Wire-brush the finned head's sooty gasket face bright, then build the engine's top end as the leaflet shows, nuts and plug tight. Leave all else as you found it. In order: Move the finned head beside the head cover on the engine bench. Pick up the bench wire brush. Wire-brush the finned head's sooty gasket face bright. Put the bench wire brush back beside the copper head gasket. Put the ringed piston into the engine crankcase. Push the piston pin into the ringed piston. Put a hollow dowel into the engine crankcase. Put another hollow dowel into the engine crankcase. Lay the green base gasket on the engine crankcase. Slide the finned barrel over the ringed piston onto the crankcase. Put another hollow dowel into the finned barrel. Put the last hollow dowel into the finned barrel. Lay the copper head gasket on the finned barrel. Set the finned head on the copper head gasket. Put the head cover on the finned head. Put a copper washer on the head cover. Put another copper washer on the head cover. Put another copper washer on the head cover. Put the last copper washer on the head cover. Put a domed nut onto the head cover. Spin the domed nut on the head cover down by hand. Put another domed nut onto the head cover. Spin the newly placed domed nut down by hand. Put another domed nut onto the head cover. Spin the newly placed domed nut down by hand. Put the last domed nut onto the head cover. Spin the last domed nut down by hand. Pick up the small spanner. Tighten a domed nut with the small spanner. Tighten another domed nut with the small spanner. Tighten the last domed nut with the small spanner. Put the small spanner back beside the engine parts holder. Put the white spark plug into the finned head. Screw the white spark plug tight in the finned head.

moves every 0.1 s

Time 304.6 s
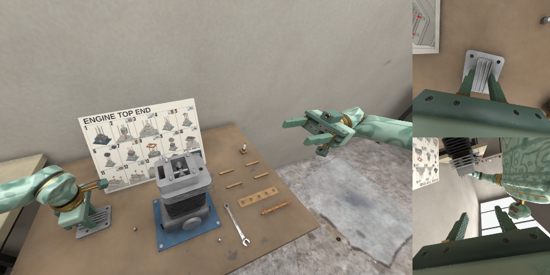C541 R553557324407487465536498407060e621540277 L405636302500600500539500408032e365551249 E500541

L502483500
L508471500
L517462501
L529453503
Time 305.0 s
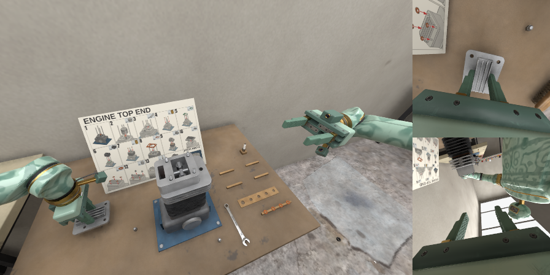C541 R553557324407487465536498407060e621540277 L408625302500600500539500408032e364548248 E500541

R500500499 L539448503
L543445503500501500500
L542444503
L540442503
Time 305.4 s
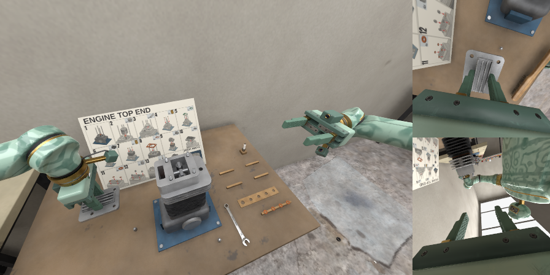C541 R553558324407487465536498407060e621540277 L424603304500600500538500408032e368546258 E500541

L538441503e516481535
L537440504500501499500
L537440503
L539441503
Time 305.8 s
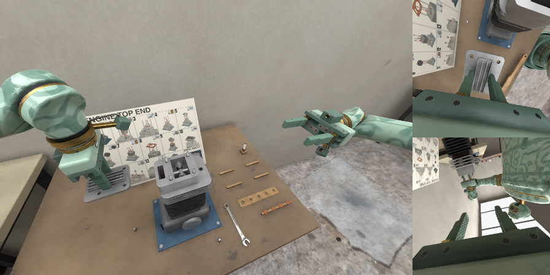C541 R553557324407487465536498407060e621540277 L440578305500600500538500407032e376536273 E500541

L542445503500501500500
L548453504
L554463505500501500500
L554480505
